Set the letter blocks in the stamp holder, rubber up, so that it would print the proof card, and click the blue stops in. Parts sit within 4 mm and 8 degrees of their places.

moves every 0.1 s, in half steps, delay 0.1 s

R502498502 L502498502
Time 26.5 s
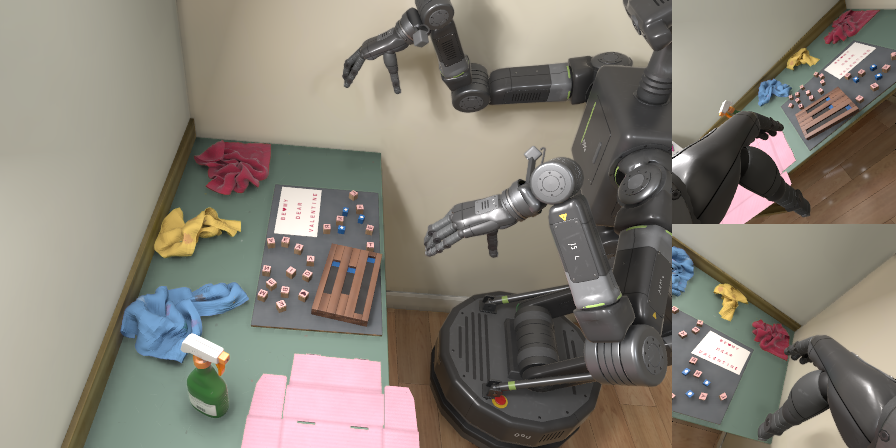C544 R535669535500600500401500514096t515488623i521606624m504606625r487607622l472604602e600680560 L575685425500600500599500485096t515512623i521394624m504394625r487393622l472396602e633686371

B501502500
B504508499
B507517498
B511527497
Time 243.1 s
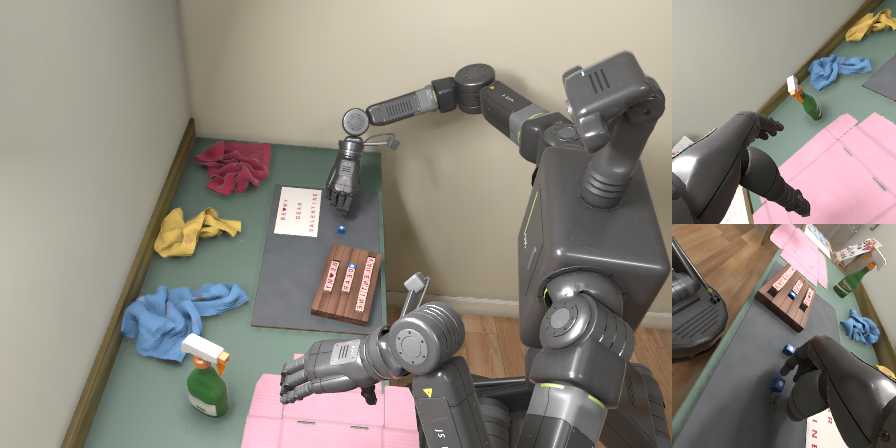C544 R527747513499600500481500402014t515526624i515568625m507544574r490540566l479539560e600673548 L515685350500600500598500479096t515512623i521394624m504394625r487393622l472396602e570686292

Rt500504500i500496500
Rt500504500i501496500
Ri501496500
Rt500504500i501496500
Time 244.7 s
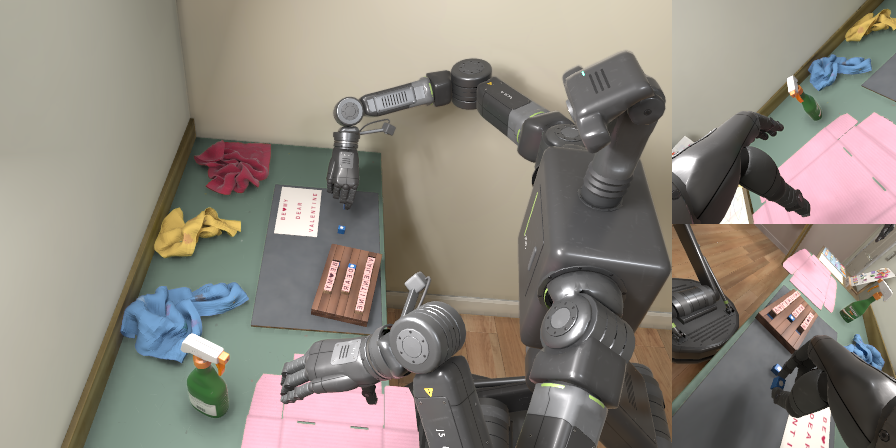C544 R526736504499600500512500401005t515533624i516561625m507544565r490540558l479540553e592670544 L515685350500600500598500479096t515512623i521394624m504394625r487393622l472396602e570686292

R489498403500408498500e395508433
R489498401500406500500e395506423
R489498401500406500500m500501499r499501499l500501499e398504412
R489498403500406500500e405502405
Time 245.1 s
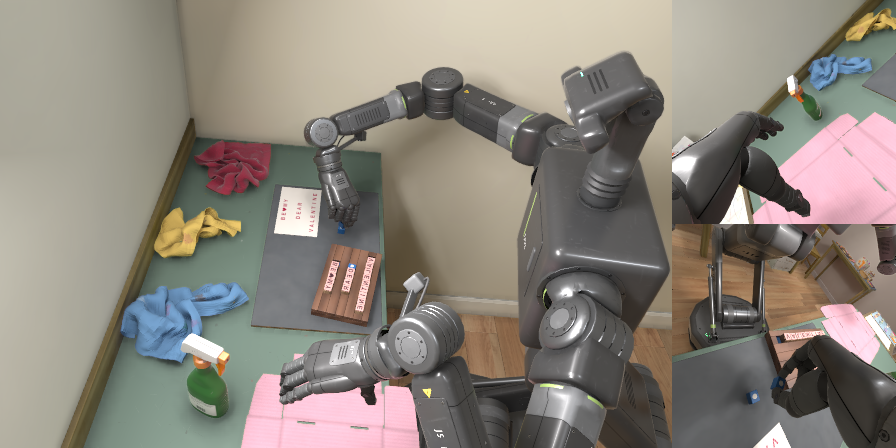C544 R523736485500600500566500425005t515533624i516561625m507544563r490541557l479541551e572671531 L514685350500600500598500479096t515512623i521394624m504394625r487393622l472396602e570686292

R490500407500410500500e414502400
R493502412500416500500r500502499e427502401
R495506430500434500500e447504418
R498508454500456500500e466504444
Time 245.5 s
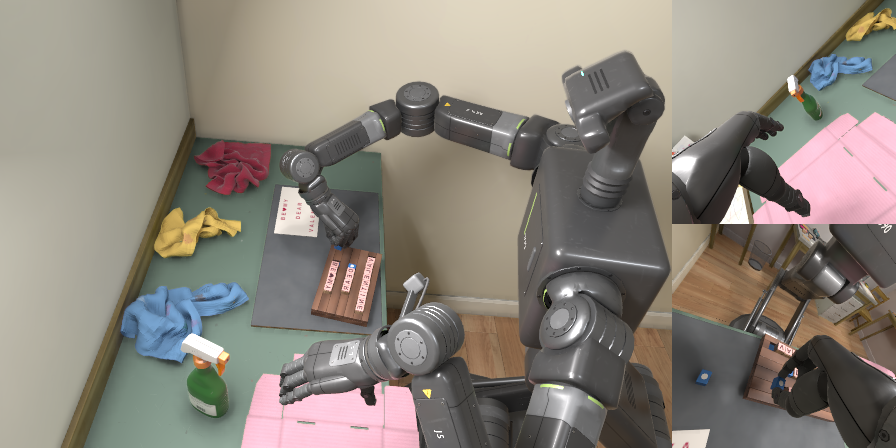C544 R521736469500600500595500470005t515533624i516561625m507545563r490543556l478541551e558671513 L514685349500600500598500479096t515512623i521394624m504394625r487393622l472396602e570686292

R499508480500478500500
hold
hold
hold
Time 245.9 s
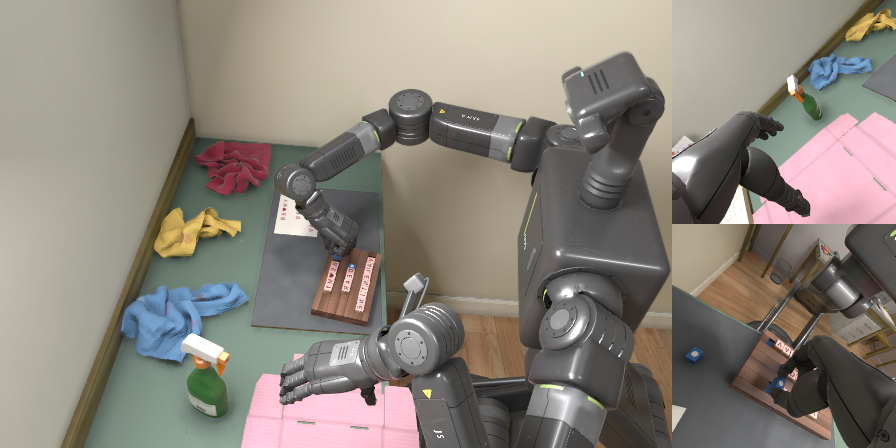C544 R521738466500600500598500479005t515533624i516561625m507545563r490543556l478541551e556672509 L514685350500600500598500479096t515512623i521394624m504394625r487393622l472396602e570686292

R502498500
R502500500
R500504502500502500500
R500508502498504500500
R500510502498504500500
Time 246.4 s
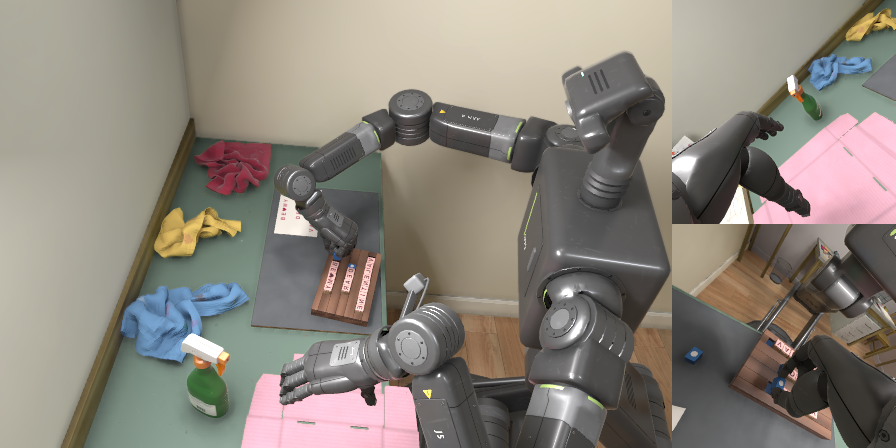C544 R521738466500600500598500479005t515533624i516561625m507545563r490543556l478541551e556672509 L514685350500600500598500479096t515512623i521394624m504394625r487393622l472396602e570686292

R500510500498504500500
R500510498
R502510498
R502510498t502511497i501490497
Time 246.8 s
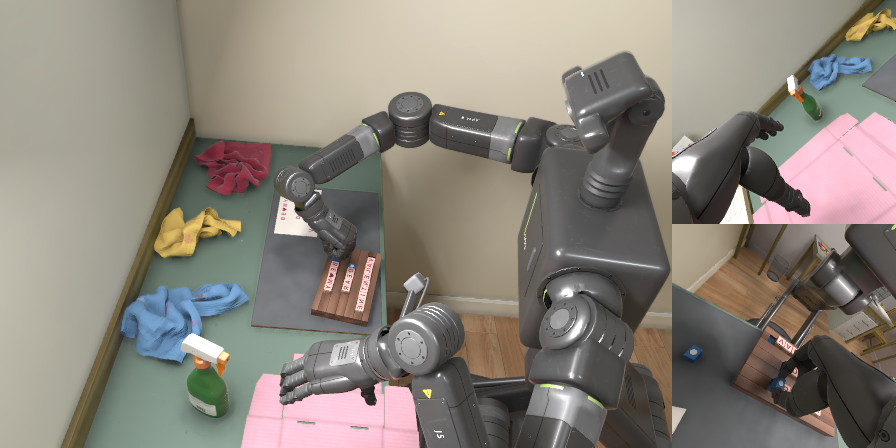C544 R520741465500600499597500477005t515533624i516561625m507545563r490543556l478541551e556674509 L514685350500600500598500479096t515512623i521394624m504394625r487393622l472396602e570686292

R502510502
R502510502
R502508504
R502504502
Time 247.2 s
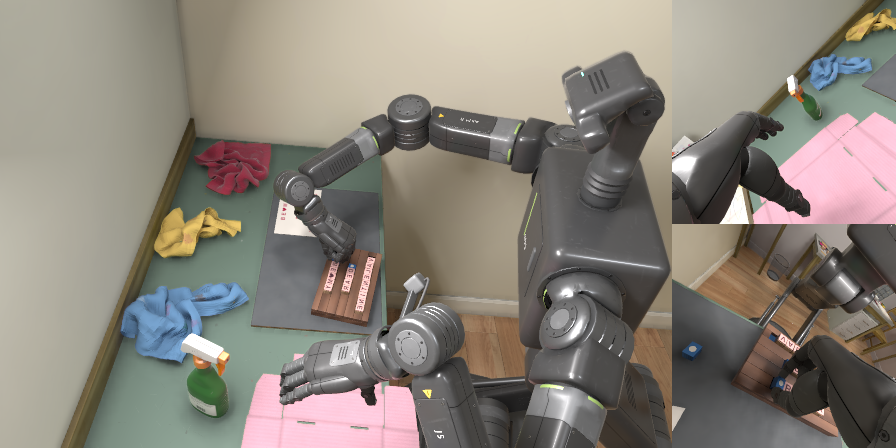C544 R521743465500600499597500477005t516533624i515561625m507545563r490543556l478541551e556675509 L514685350500600500598500479096t515512623i521394624m504394625r487393622l472396602e570686292

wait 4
R502500502
hold
hold
Rt501505499i501494499
Rt500501500i500500501
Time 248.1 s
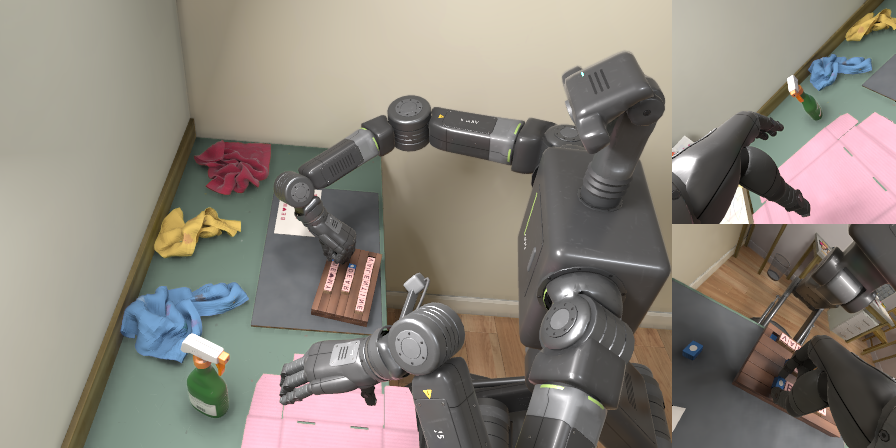C544 R521743466500600499597500477005t516533624i516561625m507545563r490543556l478541551e556675509 L514685350500600500598500479096t515512623i521394624m504394625r487393622l472396602e570686292

Rt500499500i500501500
Rt500499500i500502500
Rt500498499i500503499
hold
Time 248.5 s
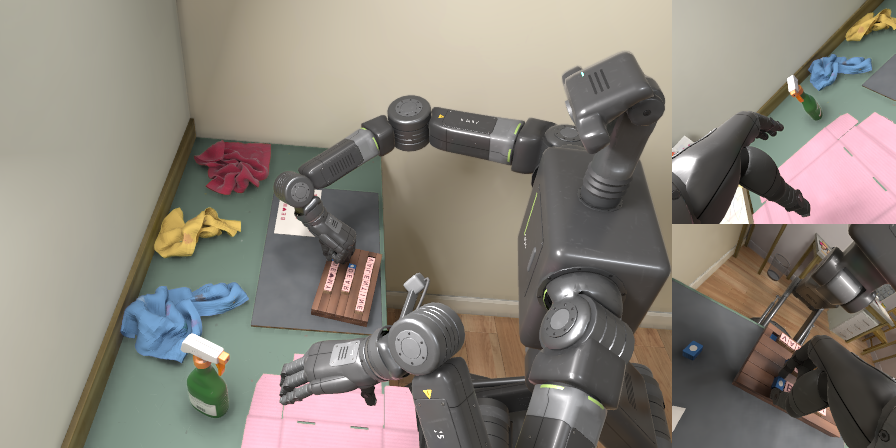C544 R521743466500600499597500477008t516531624i516563625m507545563r490543556l478541551e556675509 L514685350500600500598500479096t515512623i521394624m504394625r487393622l472396602e570686292

hold
hold
R502494502500500498500t500499501i499502501
R502488502500498498500m499498511r500497510l501498509
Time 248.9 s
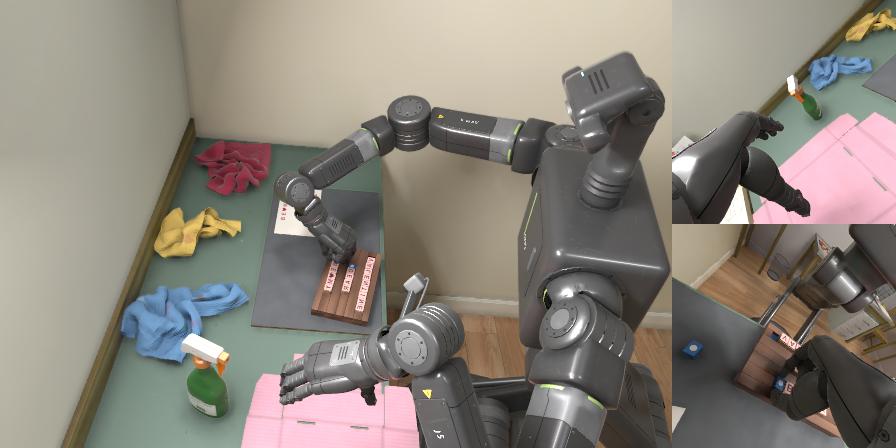C544 R521743466501600499597499477010t516530623i515564625m507545563r490543556l478541551e556675509 L514685350500600500598500479096t515512623i521394624m504394625r487393622l472396602e570686292

R504480499499496496500t500505499i501496499m499498510r500497509l501498508
R504480499499496496500t499498500i500501500r500499508
R504484499r500500502l500500502
R502492500502498498500i499503501m500501502r500500502
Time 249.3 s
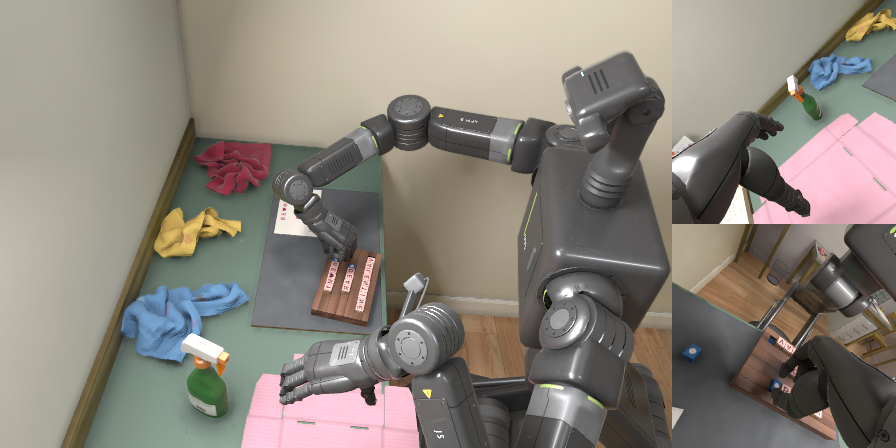C544 R521740465503600499598497479010t515529624i515565625m506543573r490540565l479539559e556674508 L514685350500600500598500479096t515512623i521394624m504394625r487393622l472396602e570686292

Rt500498501r500500501
hold
hold
Rt500503500i500497500
Rt500506500i500495500
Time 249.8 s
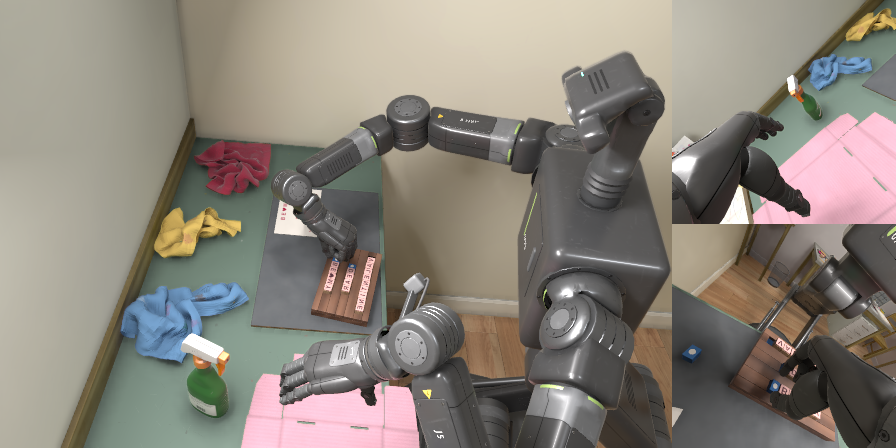C544 R521740465504600500598496479012t515528625i515566626m506544574r490540566l479539559e555674507 L514685350500600500598500479096t515512623i521394624m504394625r487393622l472396602e570686292

Ri500495500
Rt500505500i500494500
Rt500505500i501494500
Rt500505500i501494500
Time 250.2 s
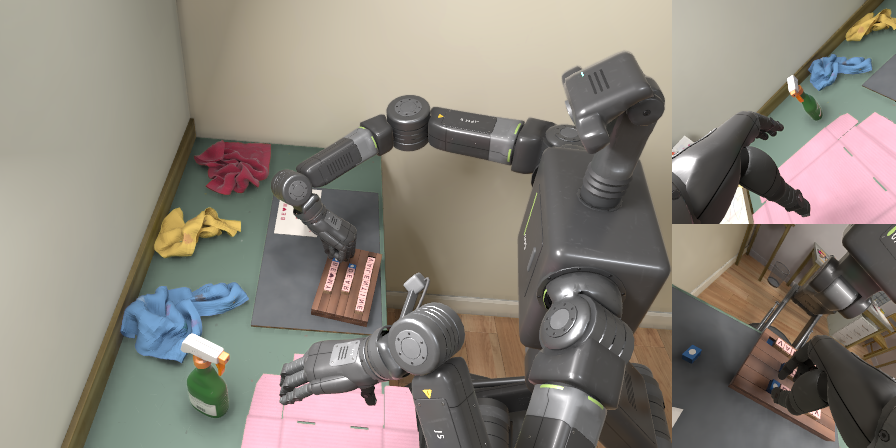C544 R521740465504600500598496479002t515535625i516559626m506544574r490540566l479539559e555674507 L514685350500600500598500479096t515512623i521394624m504394625r487393622l472396602e570686292

Rt500503499i500496499
Rt500508497i501492497m500500498r500500498l500500499
R502498502t500501500i500499500m500499500r499500500l500500501
R502502502i500502501m500500501r500500501l500500501
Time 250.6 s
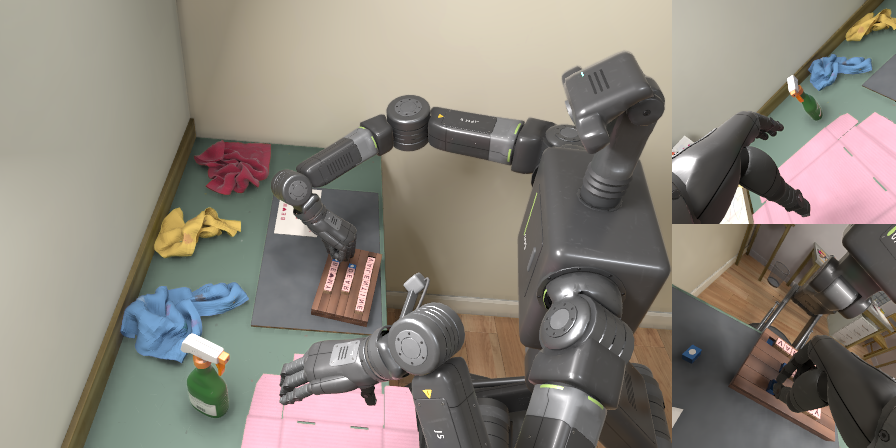C544 R521740465504600500598496479000t515540623i517553625m506544573r490540565l478539559e555674507 L514685350500600500598500479096t515512623i521394624m504394625r487393622l472396602e570686292

R502506502498500500500m500500501r500500501
R504514501
R504516503
R504520503
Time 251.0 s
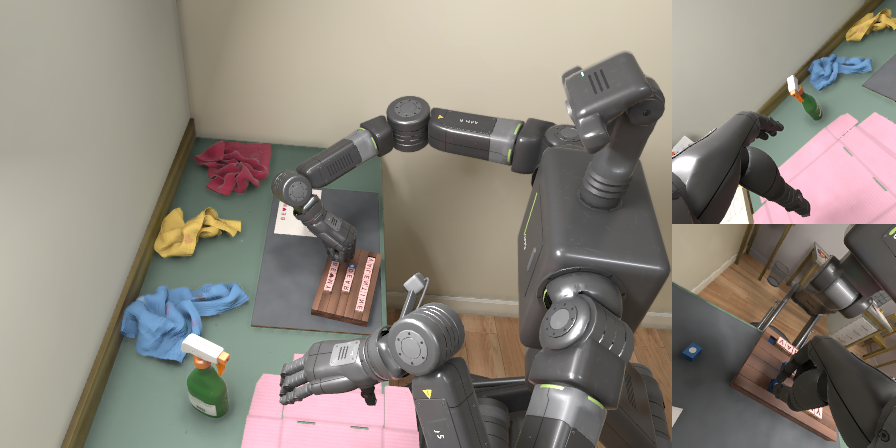C544 R521741465503600499598497479000t515538624i516555625m506544574r490540566l478539560e556675507 L515685350500600500598500479096t515512623i521394624m504394625r487393622l472396602e570686292

R505524505500500498500
R504528503499500496500
R504530503499500494500
R506530503499500494500i499500500
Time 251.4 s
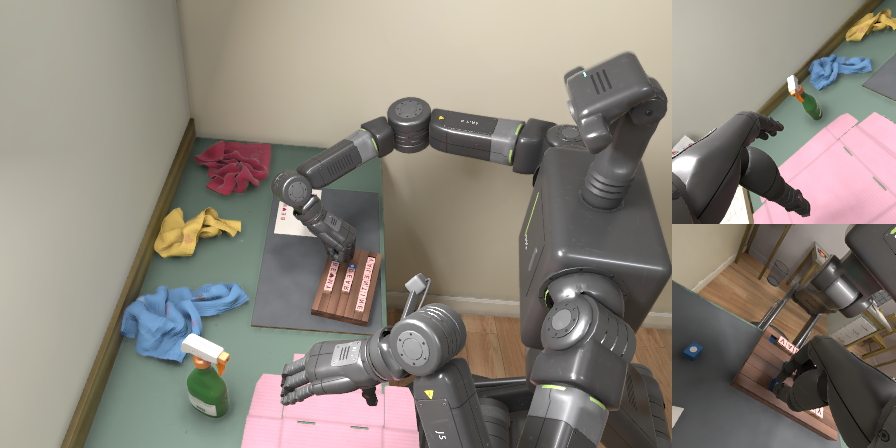C544 R521742465504600498598496479000t514539624i516556626m506544574r490540566l478539560e556676507 L515685349500600500598500479096t515512623i521394624m504394625r487393622l472396602e570686292

Rt501499501
R506530503
hold
Rt502498501i500499500
R506526503t502491501i499505500
R506518503t502483501i498513500e498502496
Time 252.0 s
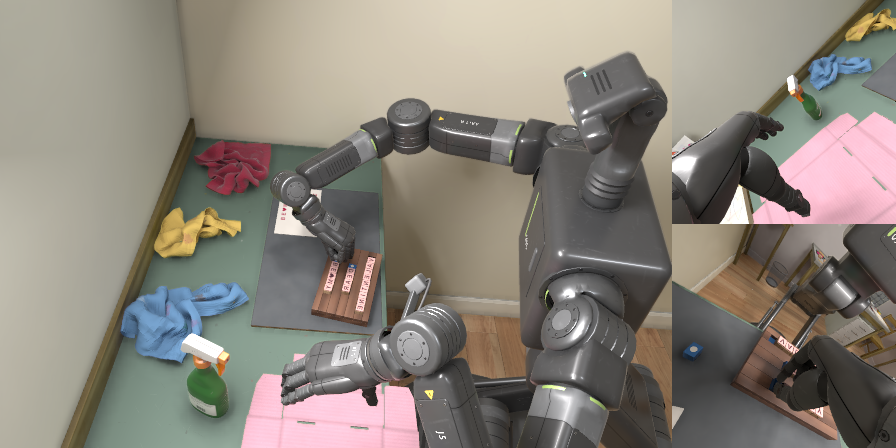C544 R521742466505600498598495479000t514539624i516556625m506544574r490540566l478539560e555676507 L515685349500600500598500479096t515512623i521394624m504394625r487393622l472396602e570686292

R506510503t503480501i498516499
R504502503t503479501i499513499
R502498504t503479502i500503500
R501496504t501488501i500498501
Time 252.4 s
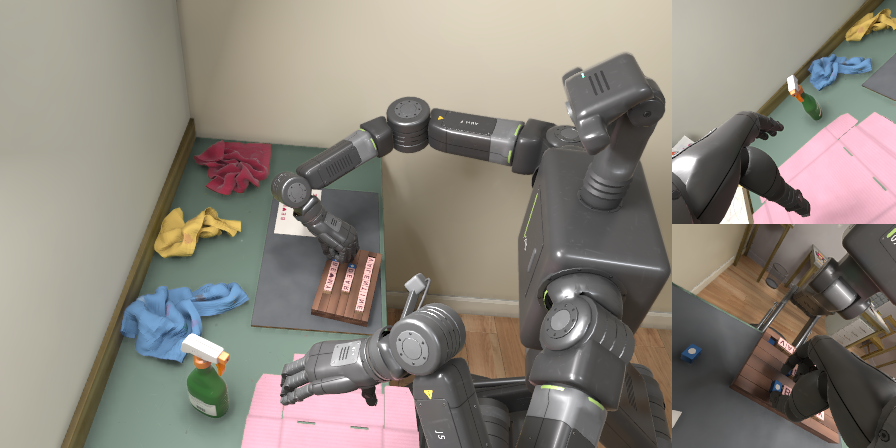C544 R521742466506600498598494479023t517519624i515571625m506544574r490540566l478539560e555675507 L515685350500600500598500479096t515512623i521394624m504394625r487393622l472396602e569686292

R502486500t499503501
R502474500t498509500
R505466505
R505462520
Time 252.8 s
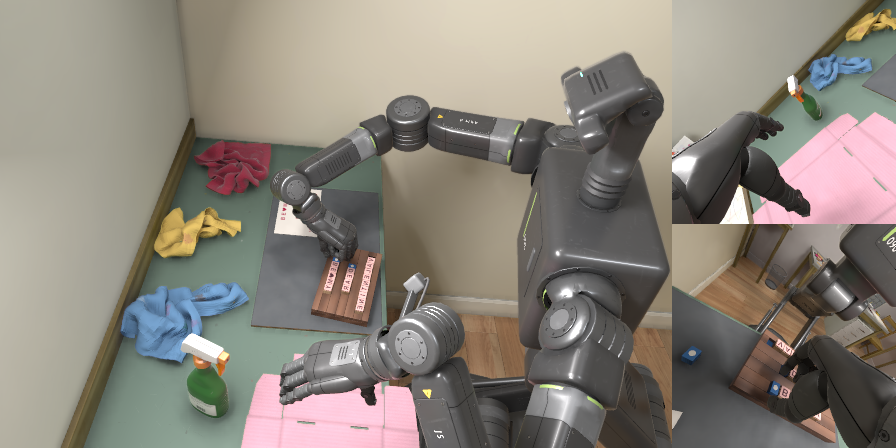C544 R521738466506600498598494479018t515524624i515569626m506543574r490540566l478539560e556674508 L515685349500600500598500479096t515512623i521394624m504394625r487393622l472396602e570686292

R506470546500498502500t500502500
R510482579501498504500e527480551
R514500609503498506500e539486564
R516518625503498508500e543492565
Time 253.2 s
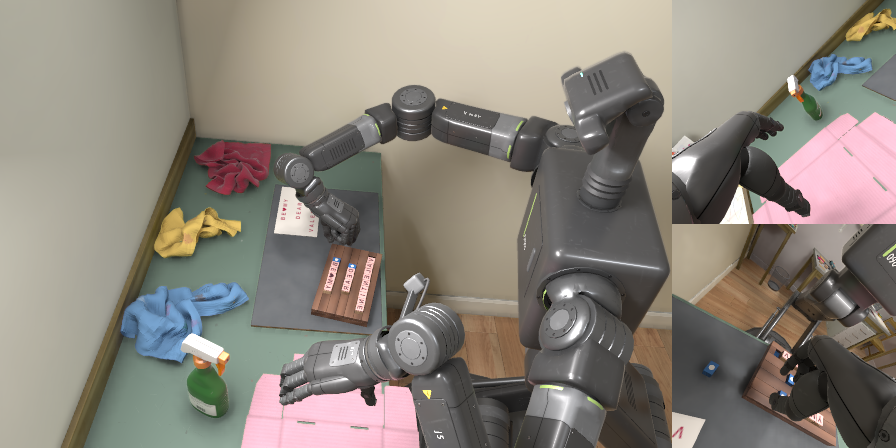C544 R523735478504600499598496480016t515525625i515569626m506543574r490540566l478539560e560670516 L514685350500600500598500479096t515512623i521394624m504394625r487393622l472396602e569686292

R515528613501496508500
R511532585
R506524550
R503512522
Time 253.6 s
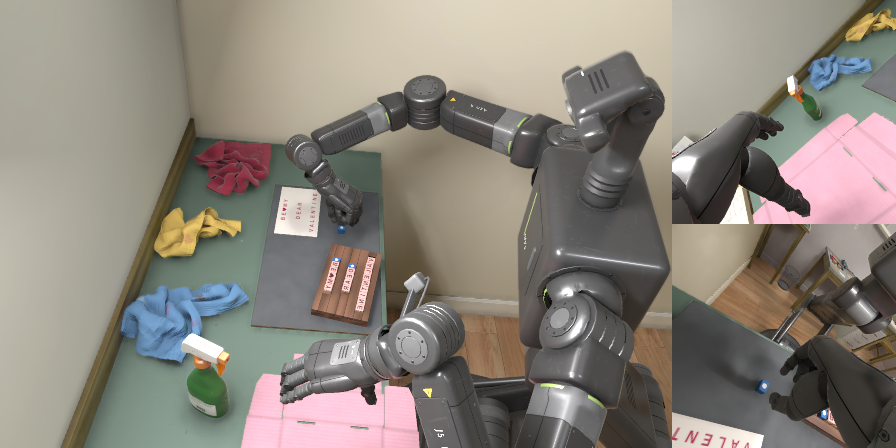C544 R524740496500600499598500482016t515525625i515569626m506543574r490540566l478539560e566671524 L515685350500600500598500479096t515512623i521394624m504394625r487393622l472396602e570686292

R501502506502500502500
hold
hold
R502508500
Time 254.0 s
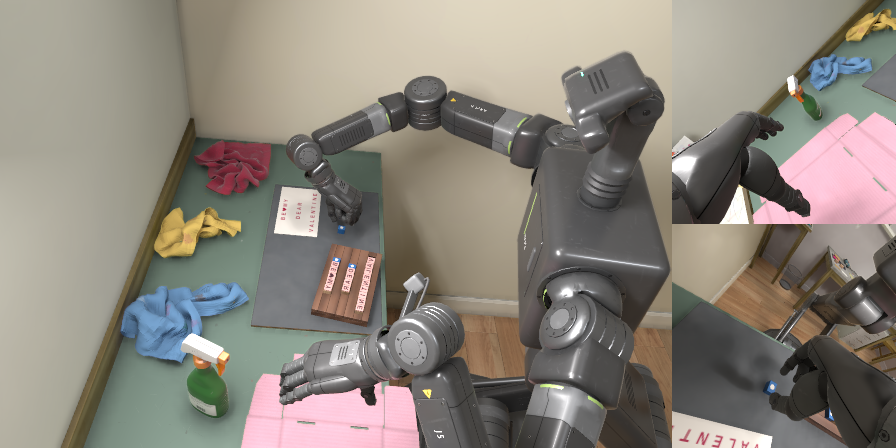C544 R524741496500600500598500482016t515525625i515569626m506543574r490540566l478539560e566671525 L514685350500600500598500479096t515512623i521394624m504394625r487393622l472396602e570686292

R502518500500498500500
R502526500
R502526502
R502520502
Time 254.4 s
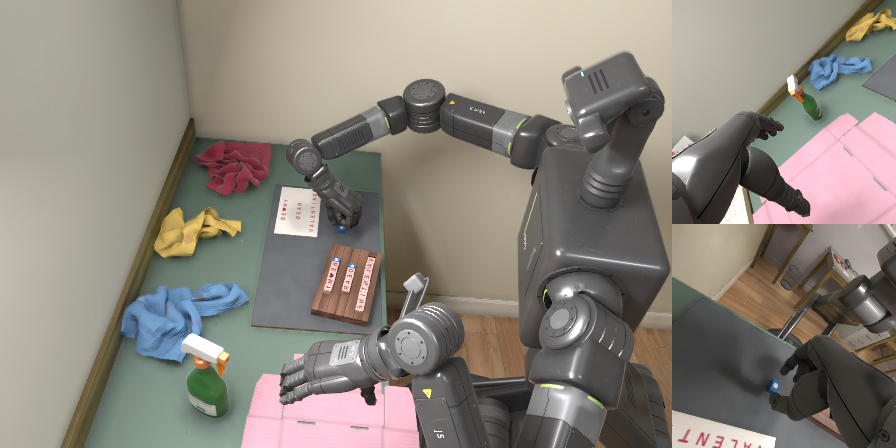C544 R524745496500600500598500482016t515525625i515569626m506543574r490540566l478539560e566674524 L514685350500600500598500479096t515512623i521394624m504394625r487393622l472396602e570686292

R502514502
R502508500
hold
hold
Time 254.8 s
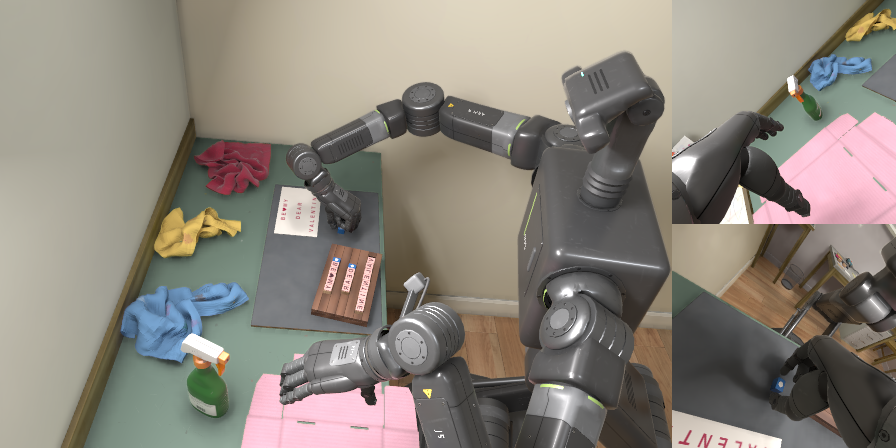C544 R524747496500600500598500482016t515525625i515569626m506543574r490540566l478539560e566675523 L514685350500600500598500479096t515512623i521394624m504394625r487393622l472396602e570686292

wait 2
Rt500505500i501494500
hold
Rt500505500i501493500
Rt500505500i500494500
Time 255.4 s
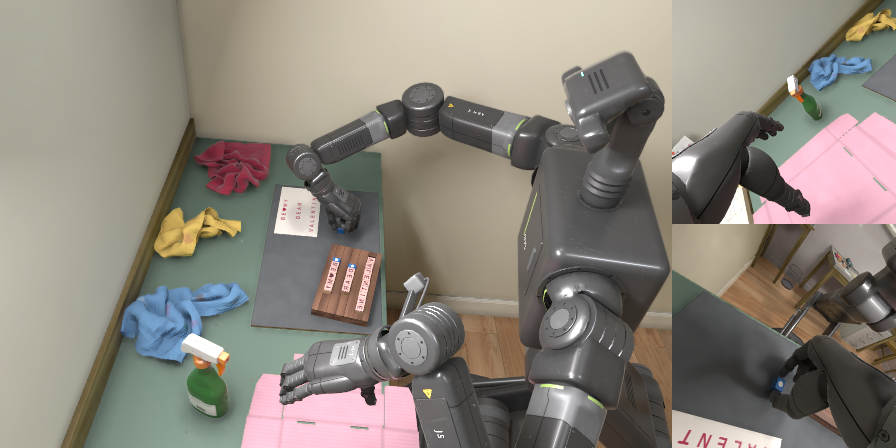C544 R524747496500600500598500482009t515530625i516564626m506543574r490540566l478539560e566675523 L514685350500600500598500479096t515512623i521394624m504394625r487393622l472396602e570686292

Rt500505500i500494500
Rt500501499i500497499
Rt500506498i501493497m500500499r500500499l501500499
Rt501511497i502488496m500500497r500500497l501500497
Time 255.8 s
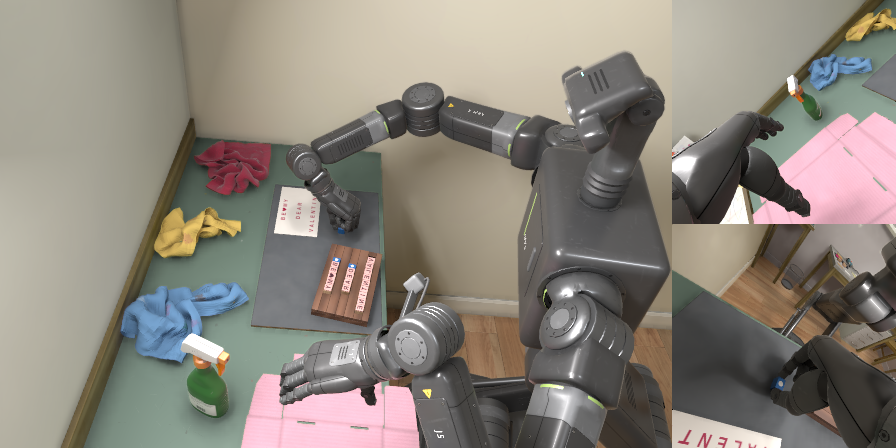C544 R524747496500600500598500482007t515531625i516560626m506544574r490540566l478539560e566675523 L514685350500600500598500479096t515512623i521394624m504394625r487393622l472396602e570686292

Rt501514496i502487496
Ri502488496m500500497r500500497l501500497
R502490502t501514496i502487496m500500497r500500497l501500497
R502476502m500500497r500500497
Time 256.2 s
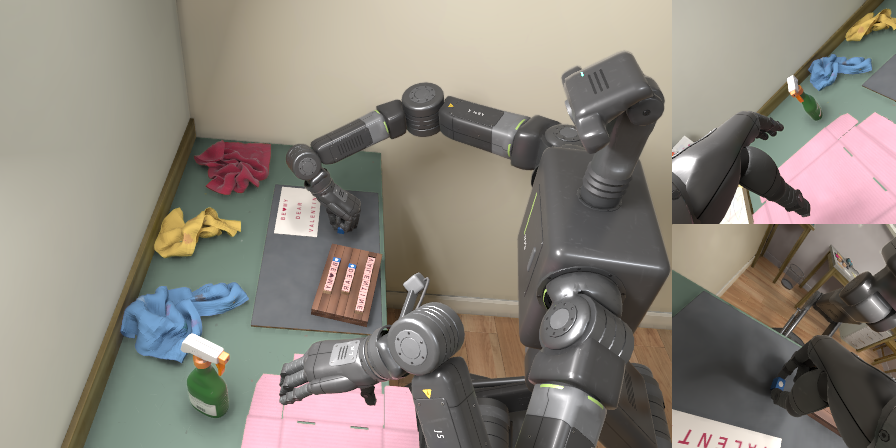C544 R524747496500600500598500482005t515532624i516559626m506544571r490540563l479539556e566675523 L514685350500600500598500479096t515512623i521394624m504394625r487393622l472396602e570686292

R502456500m500500497r500500497l500500498e503474508
R507442493e503466510
R516444482500502500500m500500497r500501497l500500498
R531462460
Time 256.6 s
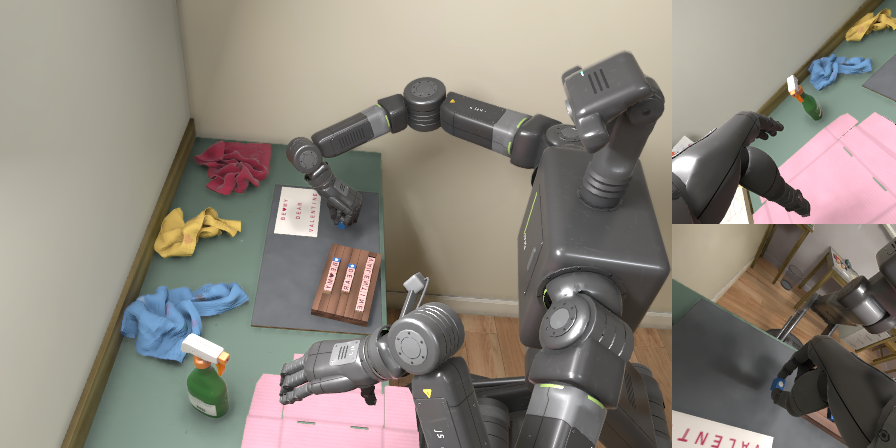C544 R525739495500600500598500482005t515532624i516559626m506544568r490540559l479539554e567670525 L514685350500600500598500479096t515512623i521394624m504394625r487393622l472396602e570686292

R545484440m500500497l500501498
R555494424500502498500
R560498418500504498500m500501498r500501499
R560500418e500504500
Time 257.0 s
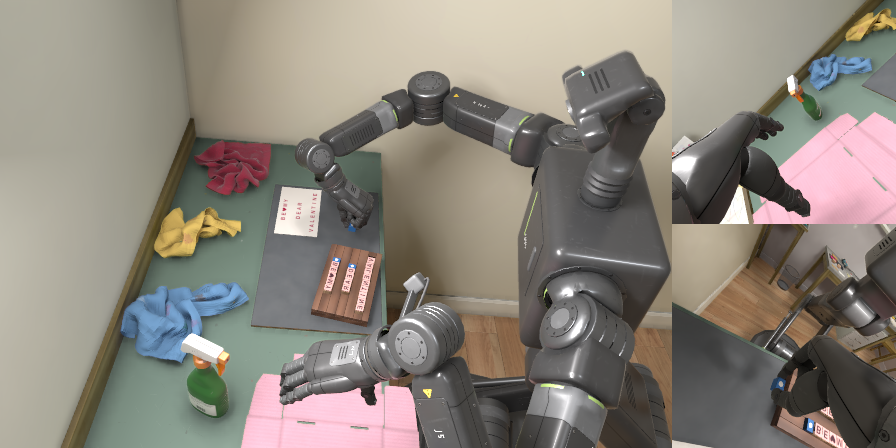C544 R533736484500600500598500481005t515532624i516559626m506544564r490541557l479540552e568670526 L514685350500600500598500479096t515512623i521394624m504394625r487393622l472396602e570686292

R551506429498504500500t502514496m500501498r499501499l500501499e498502496
R538508449
R522508471
Ri502487495r500501499
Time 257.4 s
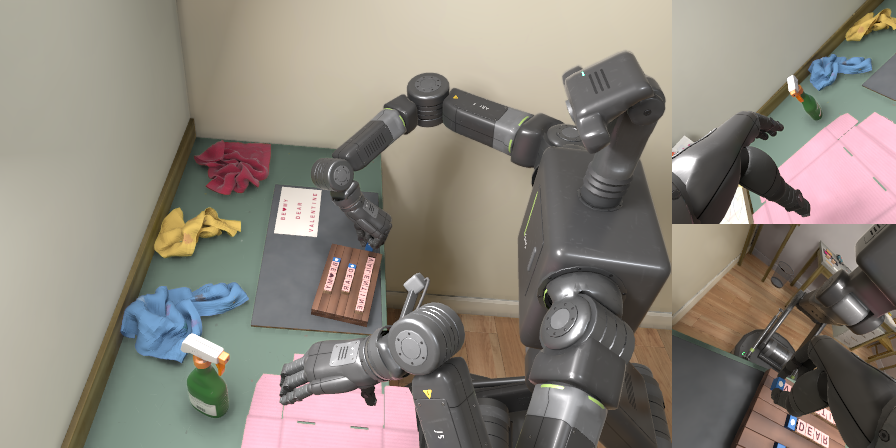C544 R541737471500600500598500479006t515532624i516559626m506545562r490542556l478541551e567671526 L514685349500600500598500479096t515512623i521394624m504394625r487393622l472396602e570686292

hold
hold
R502498502
hold
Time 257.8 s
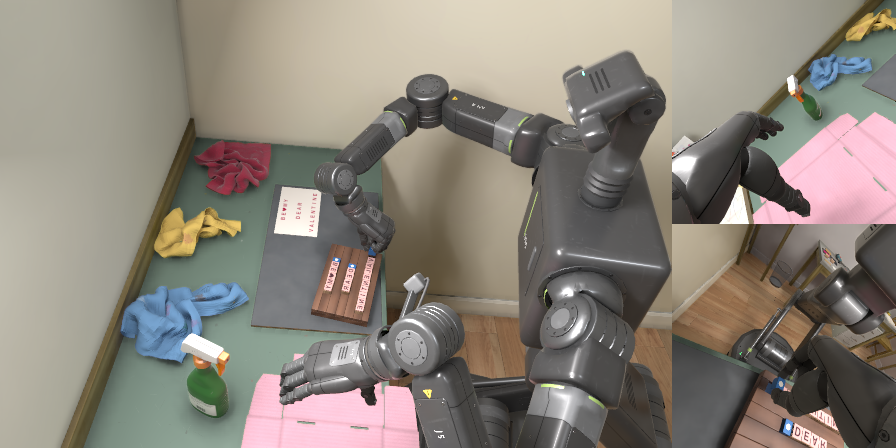C544 R542738471500600500598500479006t515532624i516559625m506545562r490543556l478541551e567671525 L514685350500600500598500479096t515512623i521394624m504394625r487393622l472396602e570686292

R502502500500502500500
R502508500
R502512500500502500500
R502512500500502500500
R502510498
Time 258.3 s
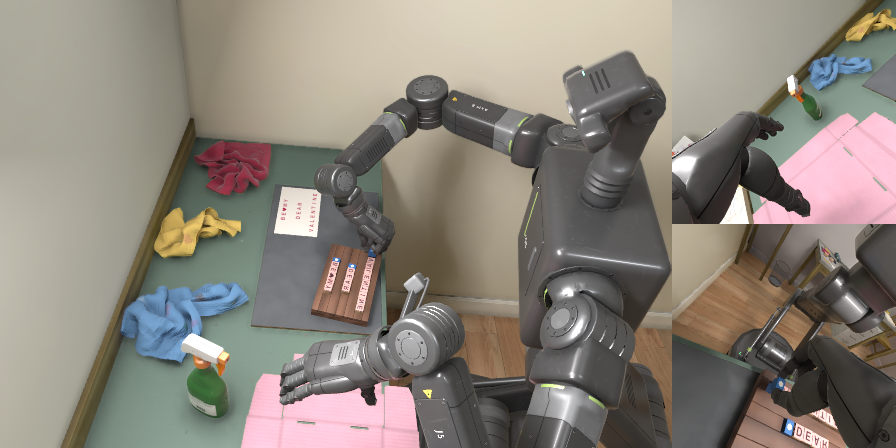C544 R542739470500600500598500478006t515532624i516559625m506545562r490543556l478541551e567672525 L514685350500600500598500479096t515512623i521394624m504394625r487393622l472396602e570686292

R502510498500502500500
R502510498
R502510500
R502510502
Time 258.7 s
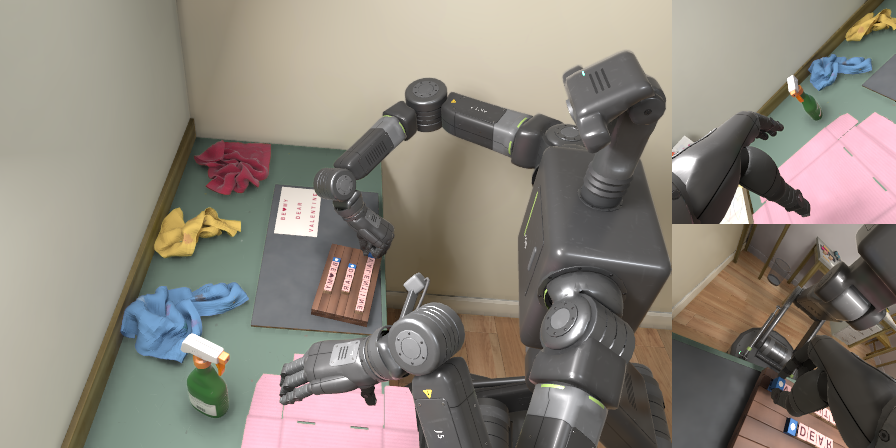C544 R542742470500600500597500477006t515532624i516559625m506545562r490543556l478541551e567673525 L514685350500600500598500479096t515512623i521394624m504394625r487393622l472396602e570686292

R502510502
hold
R502502502
R502498502
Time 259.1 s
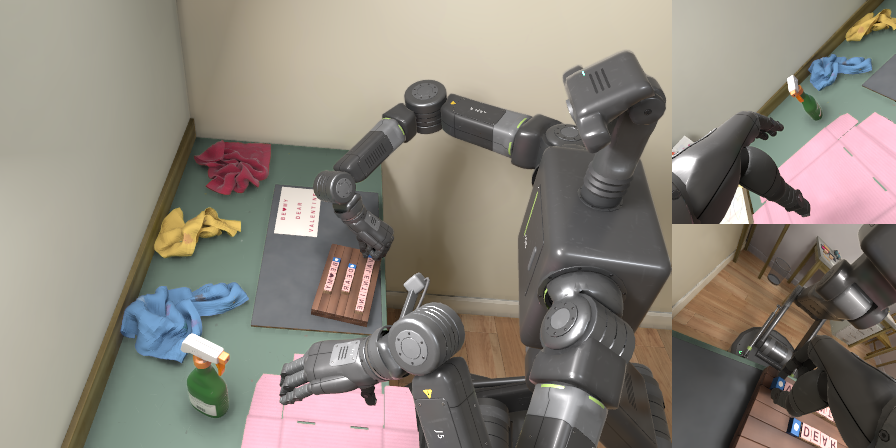C544 R542743470500600500597500477006t515532624i516559625m506545562r490543556l478541551e567674525 L515685350500600500598500479096t515512623i521394624m504394625r487393622l472396602e570686292

hold
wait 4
Rt501508498i501492498
Rt500501500i500499500
Rt500499500i500501500
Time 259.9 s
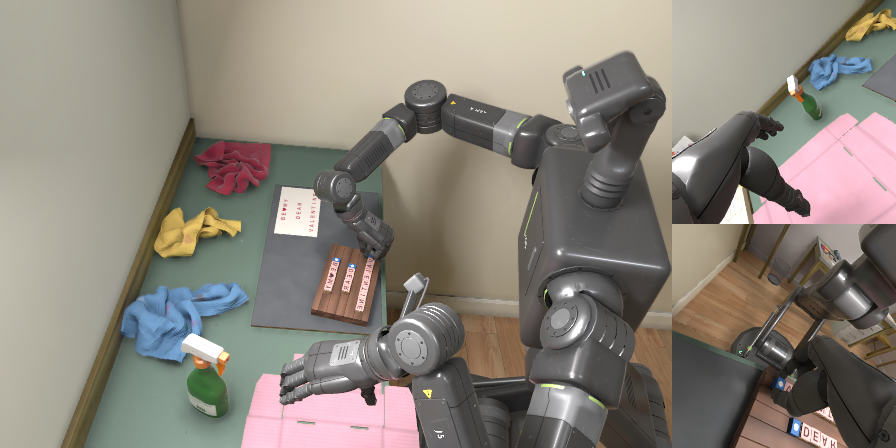C544 R542743470500600500597500477006t515532625i516560626m506545562r490543556l478541551e567674525 L514685350500600500598500479096t515512623i521394624m504394625r487393622l472396602e570686292

R502500502t500499500i500501500
Rt500498500i500502500
Rt500498500i500503500
Rt500496500i499505500
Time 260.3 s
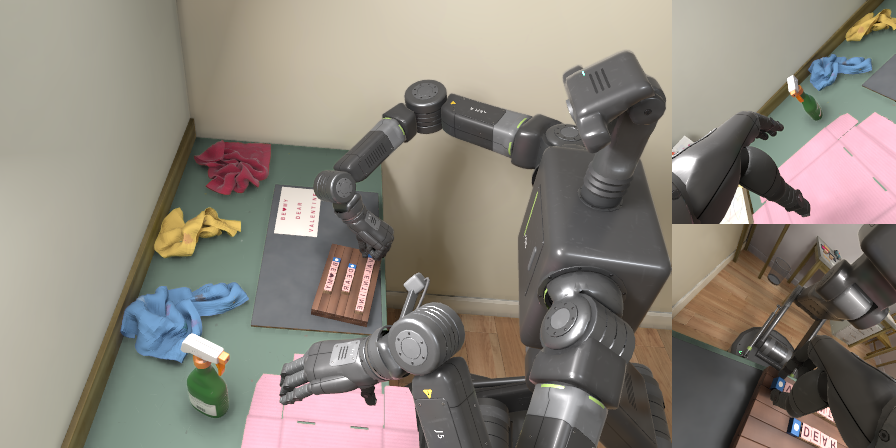C544 R542743470500600500597500477009t515529625i516561626m506545562r490543556l478541551e567674525 L514685350500600500598500479096t515512623i521394624m504394625r487393622l472396602e570686292

Rt500495499
Ri499504499
Rt500498500
Rt500501501
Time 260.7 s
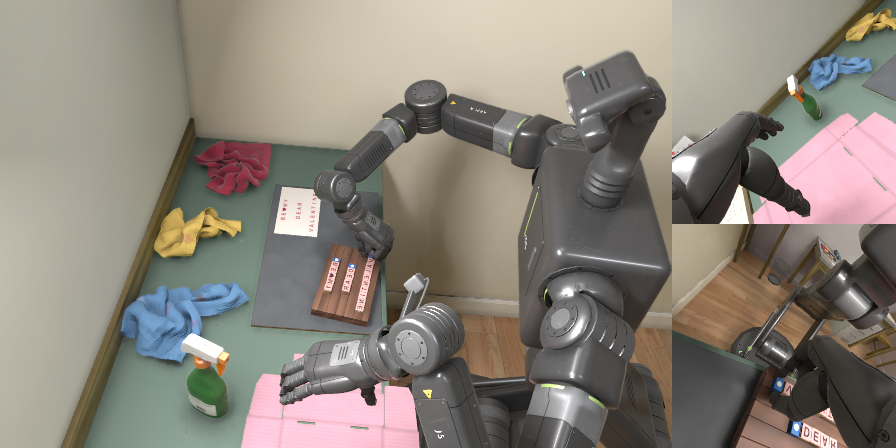C544 R542743470500600500597500477016t515525624i515566625m506545562r490543556l478541551e567674525 L514685350500600500598500479096t515512623i521394624m504394625r487393622l472396602e570686292

Rm500500501r500500501l500500501
Rt500502500i500499501
Rt500502500
R502496502
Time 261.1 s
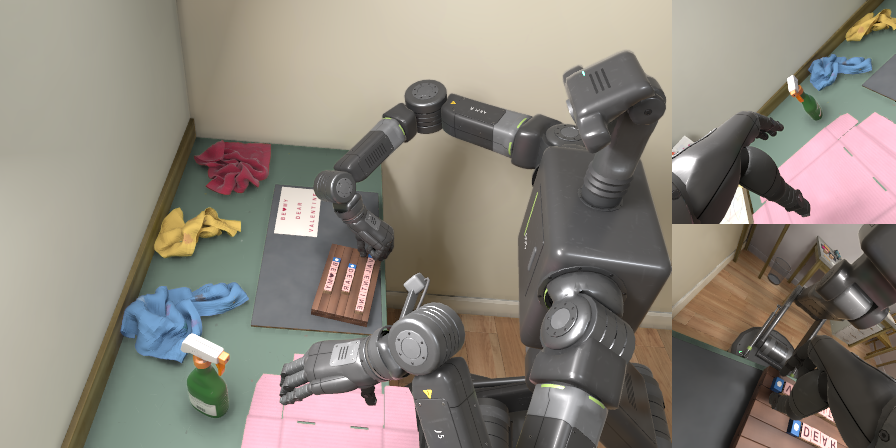C544 R542743470500600500597500477016t515526625i515567625m506545563r490542557l478541552e567674525 L514685350500600500598500479096t515512623i521394624m504394625r487393622l472396602e570686292

R502490502500498498500t500502500
R502484502499498496500m500499502r500499501l500499501
R500482500499496494500m500501504r500500503
R500484502m500500505r500500504l501498503
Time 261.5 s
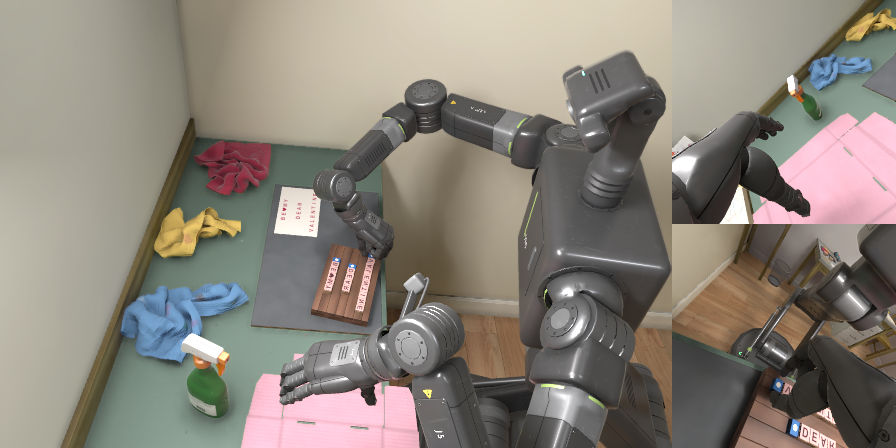C544 R542741470502600500597498478013t515528625i515566626m507545564r490542557l478541552e567673524 L514685350500600500598500479096t515512623i521394624m504394625r487393622l472396602e570686292

R500490502m500499503r500499503l501498504
Rm500497505r500500502l501499505
Rm500498505r500498504
Rl500501503
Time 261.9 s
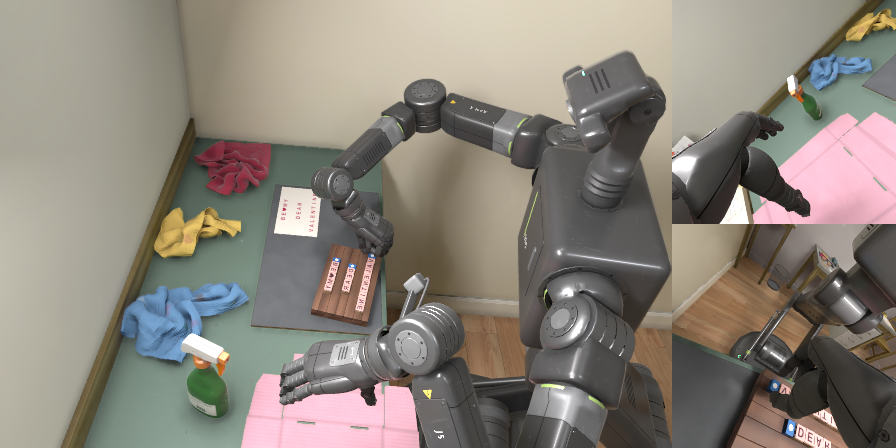C544 R542740470503600500598497479012t515528625i515566626m507543570r490541562l478539557e566673524 L514685350500600500598500479096t515512623i521394624m504394625r487393622l472396602e570686292

Rt499503500i500497500m500501503r500499504l500500502
Rt500506500i501494500
Rt500506500i501494500
Rt500506500i501493500
